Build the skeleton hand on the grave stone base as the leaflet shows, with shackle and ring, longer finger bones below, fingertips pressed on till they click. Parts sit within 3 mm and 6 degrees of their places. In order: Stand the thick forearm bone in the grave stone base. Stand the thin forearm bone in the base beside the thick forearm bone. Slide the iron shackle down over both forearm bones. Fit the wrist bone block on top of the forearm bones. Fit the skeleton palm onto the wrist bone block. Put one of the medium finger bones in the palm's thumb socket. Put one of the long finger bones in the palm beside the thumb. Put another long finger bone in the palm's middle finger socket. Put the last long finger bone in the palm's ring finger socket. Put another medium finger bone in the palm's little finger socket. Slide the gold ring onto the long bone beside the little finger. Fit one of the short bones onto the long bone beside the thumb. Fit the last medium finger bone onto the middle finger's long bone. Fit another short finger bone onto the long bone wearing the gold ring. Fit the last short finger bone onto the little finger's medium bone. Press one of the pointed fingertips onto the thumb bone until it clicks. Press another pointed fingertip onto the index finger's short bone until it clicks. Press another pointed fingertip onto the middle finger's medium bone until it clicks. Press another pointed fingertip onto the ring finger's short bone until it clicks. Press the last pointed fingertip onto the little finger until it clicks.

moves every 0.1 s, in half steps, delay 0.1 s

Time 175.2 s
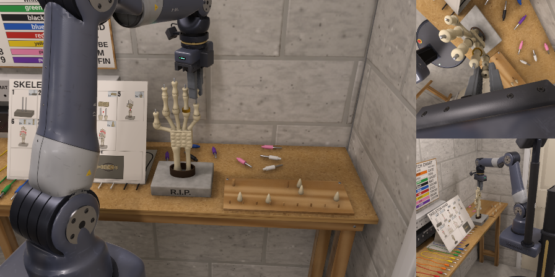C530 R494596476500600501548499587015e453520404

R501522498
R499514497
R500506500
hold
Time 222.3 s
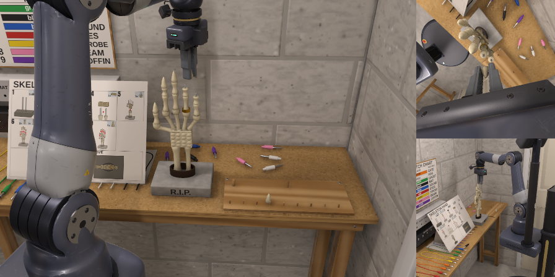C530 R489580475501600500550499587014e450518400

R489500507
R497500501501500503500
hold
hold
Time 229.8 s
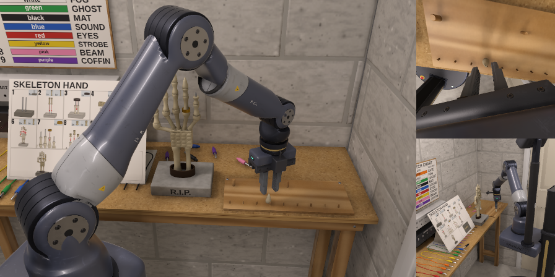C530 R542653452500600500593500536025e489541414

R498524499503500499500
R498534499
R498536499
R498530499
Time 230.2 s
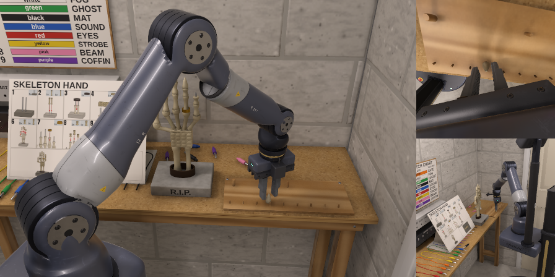C530 R542659453500600501593499535025e491543415

R500518500
R501508498
R499502497
hold
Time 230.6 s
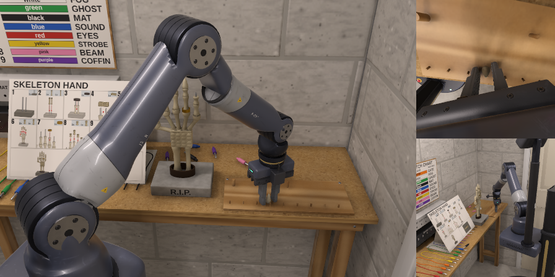C530 R542663453500600501593499536025e493545416

hold
R500498500500500500475
hold
hold
hold
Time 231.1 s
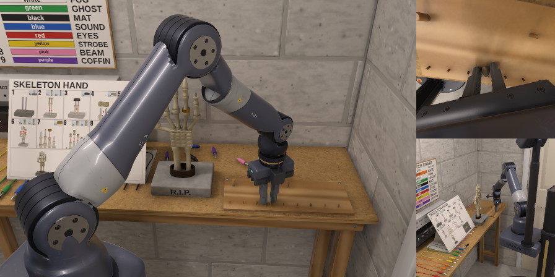C530 R542663453500600501593499536020e493545416

R498496499
R498486499
R498472499
R496450501500496500500
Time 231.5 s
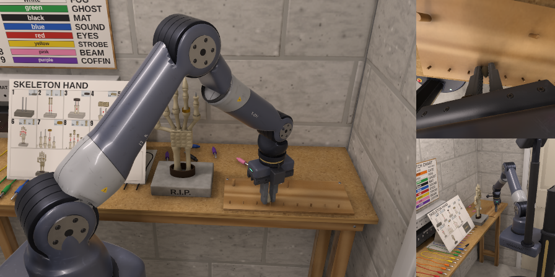C530 R542661453500600501593499536014e492545416

R491428501500492500500
R483412507500488500500
R474404511500486500500
R466402515500482500500
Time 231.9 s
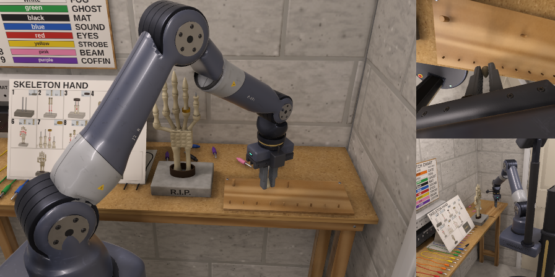C530 R540647454500600501591499541014e486537413

R461406517500480500500
R456408520500480500500
R454412521499480502500
R451412524499478502500
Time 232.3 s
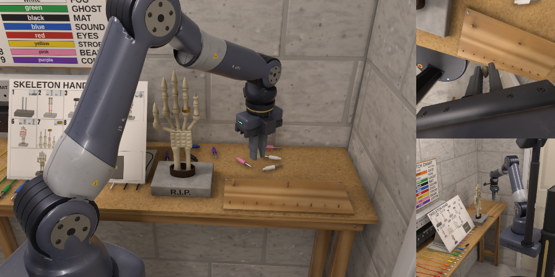C530 R532627457501600502585499553014e475528408

R448414526500478500500
R444418526500478500500
R441418528499478502500
R441422530499478502500
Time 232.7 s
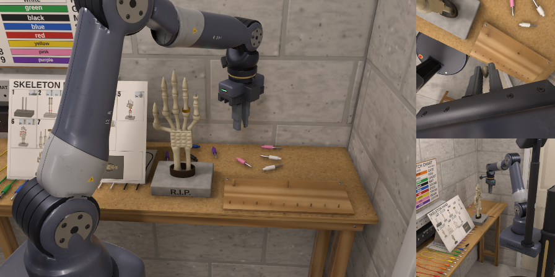C530 R520608463500600501575499566014e465523405

R438424531500478500500
R434426532502480501500
R434432532501484503500
R439442529499488502500
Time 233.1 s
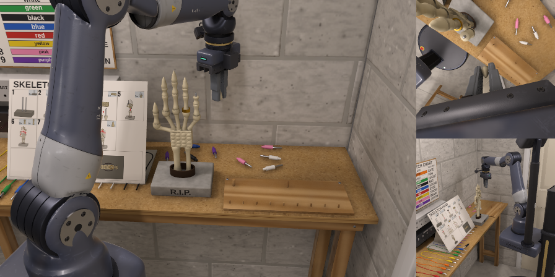C530 R507591470500600502563499578014e457520402

R446456527500490500500
R459478519
R474496511
R490502505
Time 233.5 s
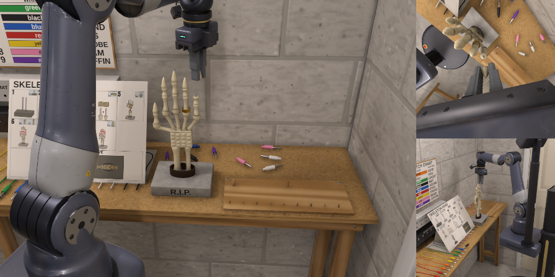C530 R495582476500600501557499582014e452519402

R497500501500498500500
hold
R501500498500500500500
R501502498
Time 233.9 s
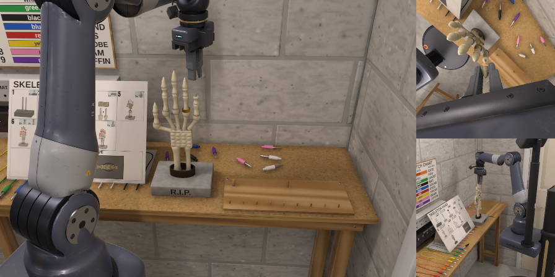C530 R493583477500600501557499582014e452519403

R501510498
R501520498
R501530498497500501500
R499534496
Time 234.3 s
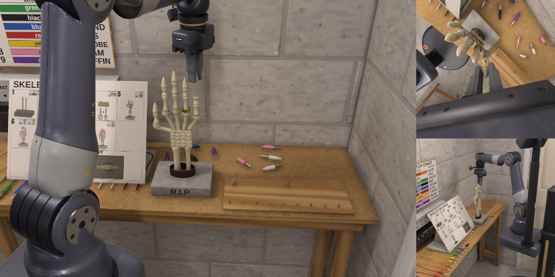C530 R493585477500600501557499582014e452519403

R501526498
R501516498
R501510498
R499508497
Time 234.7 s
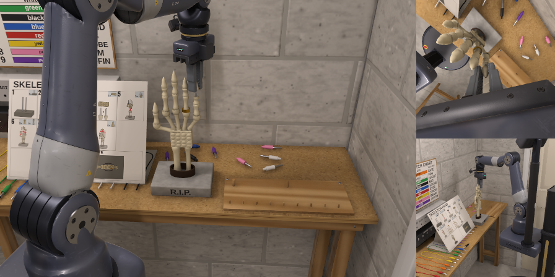C530 R494591476499600500557500582014e453520404

R499508497
R501508498
hold
hold
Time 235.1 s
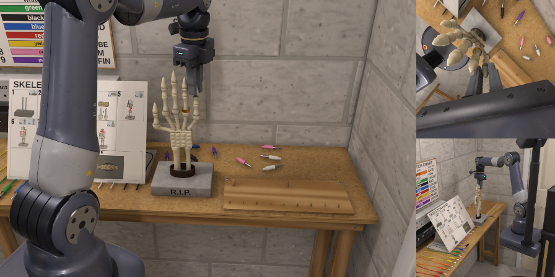C530 R493593476499600500557500582014e453520404

hold
R500504500
R500508500
R499508497
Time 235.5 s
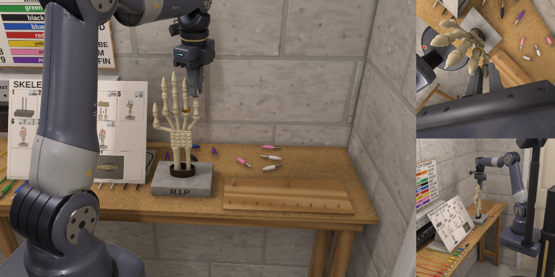C530 R494594476499600500557500582014e453520404

R499508497
R499508497
R501512498
hold
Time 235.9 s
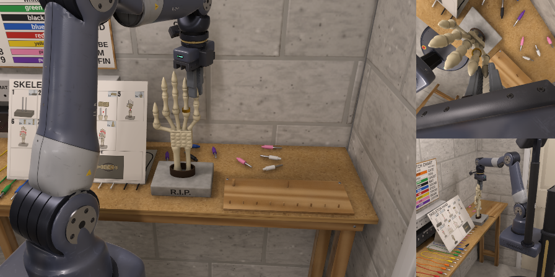C530 R494594476499600501557500582014e453520404

hold
R498504499
R499498497
R499494497
R499490497
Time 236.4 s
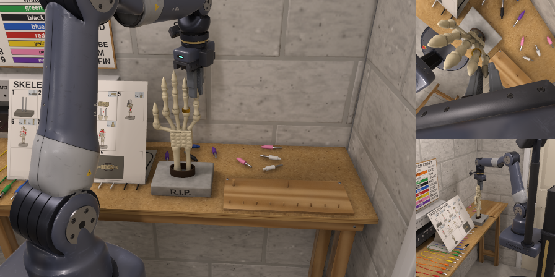C530 R494594476499600500557500582014e453520404

R499490497
hold
hold
R501498498
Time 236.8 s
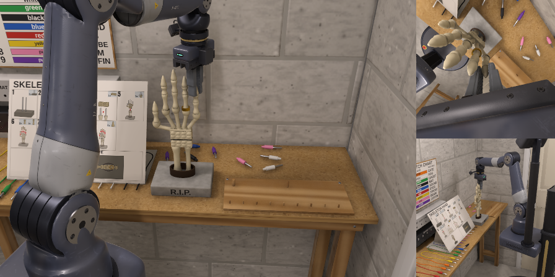C530 R493593476499600500557500582014e453520404

hold
R501504498
R501508498
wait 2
R499500497
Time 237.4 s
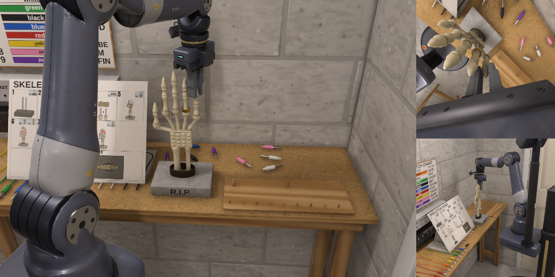C530 R494594476499600500557500582014e453520404

R499500497498500499500
hold
hold
R501500498500500500511
hold
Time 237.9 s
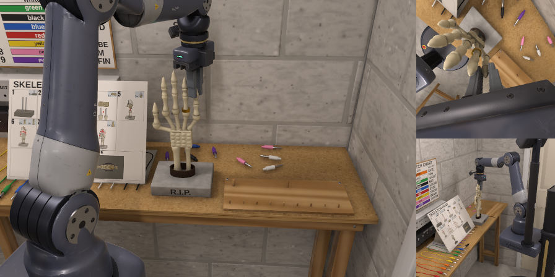C530 R494594476499600500557500582014e453520404

hold
hold
hold
R499488497
R499474497
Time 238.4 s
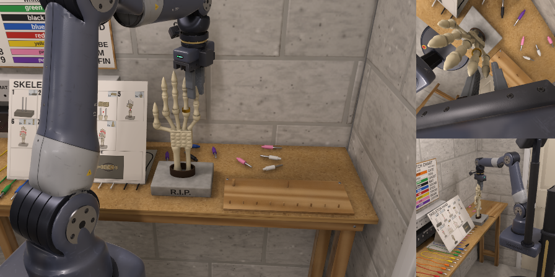C530 R494595476500600500557500582025e453520405

R501454498
R499436496
R493422483
R485416468
